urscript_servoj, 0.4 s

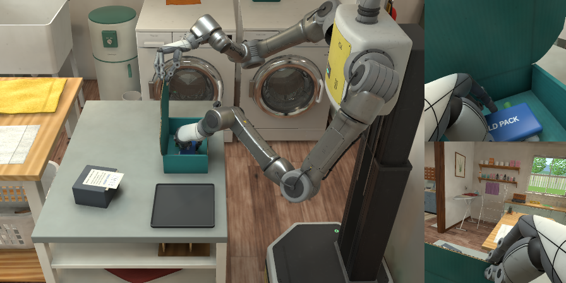R joints 43 32 -30 117 28 -73 67, 698 -73 292, 25 51 -82, 96 -1 28, 0, tips 17 41 134, 25 55 136, 6 53 134, -12 52 131. L joints 24 11 -38 105 10 -72 59, 618 -16 43, 0 -43 -90, -100 1 0, 32, tips 13 -18 134, 18 -84 135, 7 -48 68, -11 -47 60. Torso joints 826. Base. Camera 565 1401 1084, -2 -81 -59, -100 2 0
servoj([0.7475, 0.5614, -0.5310, 2.0403, 0.4855, -1.2668, 1.1662]) # right
rq_move(255) # right
set_thumb([0.017, 0.041, 0.134]) # right
set_index([0.025, 0.055, 0.136]) # right
set_middle([0.006, 0.053, 0.134]) # right
set_ring([-0.012, 0.052, 0.131]) # right
servoj([0.4244, 0.1989, -0.6679, 1.8240, 0.1828, -1.2590, 1.0297]) # left
rq_move(177) # left
set_thumb([0.013, -0.018, 0.134]) # left
set_index([0.018, -0.084, 0.135]) # left
set_middle([0.007, -0.048, 0.068]) # left
set_ring([-0.011, -0.047, 0.060]) # left
set_torso([0.826])
set_base([0.000, 0.000, 0.0000])

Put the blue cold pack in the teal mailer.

servoj([0.5738, 0.5210, -0.5699, 2.1250, 0.1314, -1.0488, 1.1240]) # right
set_thumb([0.020, 0.076, 0.117]) # right
set_index([0.019, 0.032, 0.125]) # right
set_middle([0.005, 0.045, 0.130]) # right
set_ring([-0.011, 0.046, 0.129]) # right
servoj([0.4203, 0.1981, -0.6725, 1.8096, 0.1807, -1.2447, 1.0259]) # left
rq_move(214) # left
set_thumb([0.014, -0.052, 0.125]) # left
set_index([0.021, -0.048, 0.125]) # left
set_ring([-0.011, -0.046, 0.060]) # left
set_base([0.000, 0.000, -0.0004])
